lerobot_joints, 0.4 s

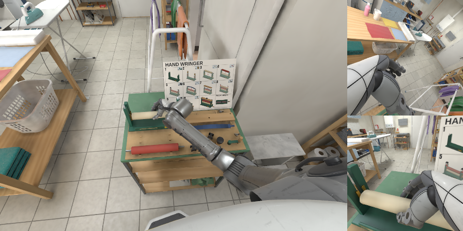R joints 17 13 -27 93 14 -51 58, 670 -76 88, 12 59 -80, 98 -20 0, 34, tips 14 25 134, 25 75 135, 7 76 135, -11 74 131. L joints 65 82 -22 120 -108 80 -41, 591 239 643, 61 -69 -39, -58 -72 37, 104, tips 9 10 133, 25 -112 135, 6 -113 135, -11 -113 131. Torso joints 883. Base. Head -17 52. Camera 128 -21 755, 59 -18 -79, -29 -96 0
{"right_j1.pos": 17.2, "right_j2.pos": 13.1, "right_j3.pos": -27.1, "right_j4.pos": 93.3, "right_j5.pos": 14.1, "right_j6.pos": -51.0, "right_j7.pos": 58.5, "right_grip.pos": 32, "right_thumb_x.pos": 14.4, "right_thumb_y.pos": 25.3, "right_thumb_z.pos": 134.1, "right_index_x.pos": 24.6, "right_index_y.pos": 74.5, "right_index_z.pos": 135.3, "right_middle_x.pos": 6.7, "right_middle_y.pos": 75.6, "right_middle_z.pos": 135.2, "right_ring_x.pos": -11.0, "right_ring_y.pos": 73.7, "right_ring_z.pos": 130.9, "left_j1.pos": 64.7, "left_j2.pos": 81.8, "left_j3.pos": -21.9, "left_j4.pos": 119.7, "left_j5.pos": -107.6, "left_j6.pos": 79.7, "left_j7.pos": -40.6, "left_grip.pos": 100, "left_thumb_x.pos": 8.8, "left_thumb_y.pos": 9.9, "left_thumb_z.pos": 133.1, "left_index_x.pos": 24.9, "left_index_y.pos": -112.5, "left_index_z.pos": 134.8, "left_middle_x.pos": 6.5, "left_middle_y.pos": -112.5, "left_middle_z.pos": 135.3, "left_ring_x.pos": -11.4, "left_ring_y.pos": -113.3, "left_ring_z.pos": 131.3, "t1.pos": 882.8, "forward.pos": 0.0, "left.pos": 0.0, "turn_left.pos": 0.0, "pan.pos": -17.1, "tilt.pos": 51.7}

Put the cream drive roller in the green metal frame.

{"right_j1.pos": 17.3, "right_j2.pos": 13.1, "right_j3.pos": -27.1, "right_j4.pos": 93.1, "right_j5.pos": 14.1, "right_j6.pos": -50.9, "right_j7.pos": 58.5, "right_grip.pos": 33, "right_thumb_x.pos": 14.4, "right_thumb_y.pos": 24.1, "right_thumb_z.pos": 134.0, "right_index_x.pos": 24.7, "right_index_y.pos": 75.6, "right_index_z.pos": 135.3, "right_middle_x.pos": 6.7, "right_middle_y.pos": 76.6, "right_middle_z.pos": 135.2, "right_ring_x.pos": -11.0, "right_ring_y.pos": 74.8, "right_ring_z.pos": 130.9, "left_j1.pos": 64.6, "left_j2.pos": 81.8, "left_j3.pos": -21.9, "left_j4.pos": 119.7, "left_j5.pos": -107.6, "left_j6.pos": 79.7, "left_j7.pos": -40.6, "left_grip.pos": 100, "left_thumb_x.pos": 8.8, "left_thumb_y.pos": 9.9, "left_thumb_z.pos": 133.1, "left_index_x.pos": 24.9, "left_index_y.pos": -112.5, "left_index_z.pos": 134.8, "left_middle_x.pos": 6.5, "left_middle_y.pos": -112.5, "left_middle_z.pos": 135.3, "left_ring_x.pos": -11.4, "left_ring_y.pos": -113.3, "left_ring_z.pos": 131.3, "t1.pos": 883.0, "forward.pos": 0.0, "left.pos": 0.0, "turn_left.pos": 0.0, "pan.pos": -17.1, "tilt.pos": 51.7}
